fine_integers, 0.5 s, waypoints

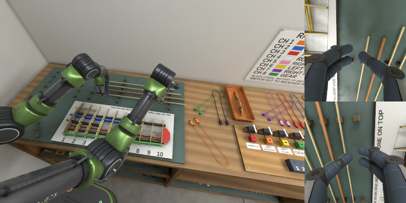R 680 -365 90, 3 1 -100, -98 -20 -3, 9, tips 0 -13 146, 12 13 147, -12 13 146. L 622 -76 90, 1 1 -100, 98 20 2, 10, tips 0 14 145, 12 -13 147, -12 -13 147. Base. Camera 224 -458 650, 59 17 -79, 33 -94 4
67988,-36542,9021,-24131,19717,-232,903,0,-1346,14555,1152,1259,14684,-1151,1275,14628,62188,-7576,8981,19803,24322,243,959,0,1397,14545,1151,-1264,14683,-1151,-1281,14660,0,0,0

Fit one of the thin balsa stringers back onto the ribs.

71225,-37668,5428,-24218,19964,-36,890,0,-1354,14552,1152,1248,14677,-1152,1287,14624,65405,-8169,5345,19852,24347,-2,1020,0,1404,14542,1151,-1276,14679,-1151,-1271,14652,-2,4,1
